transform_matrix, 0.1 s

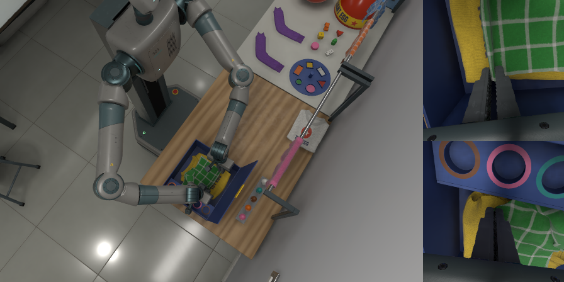R 593 -373 59, 14 30 -95, -99 1 -14, 2. L 595 -239 59, 14 -8 -99, -99 1 -15, 8. Base. Camera 709 -545 1586, -15 26 -95, 84 55 1
right matrix: 0.035 -0.990 0.137 0.593 -0.955 0.008 0.295 -0.373 -0.294 -0.141 -0.945 0.059; gripper: 0.002
left matrix: -0.018 -0.989 0.144 0.595 -0.997 0.007 -0.075 -0.239 0.074 -0.145 -0.987 0.059; gripper: 0.008
base: 0.000 0.000 0.000

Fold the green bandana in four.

right matrix: 0.034 -0.990 0.138 0.593 -0.955 0.008 0.295 -0.373 -0.294 -0.142 -0.945 0.059; gripper: 0.000
left matrix: -0.017 -0.989 0.144 0.595 -0.997 0.006 -0.075 -0.238 0.073 -0.145 -0.987 0.059; gripper: 0.004
